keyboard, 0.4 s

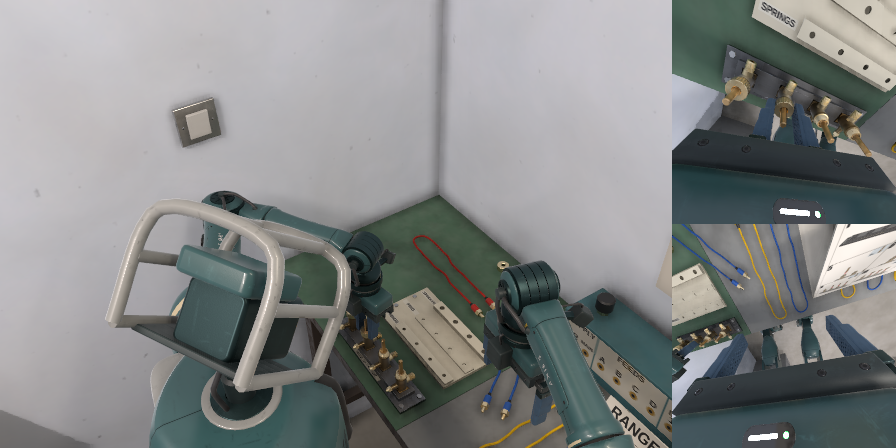R 200 829 594, 0 100 0, 39 0 -92, 110. L -19 1022 889, -2 100 -1, 65 0 -76, 25. Base. Camera 1096, -5 64 77, 100 8 0

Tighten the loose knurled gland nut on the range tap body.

L> a1 w1 i1 q3 x6
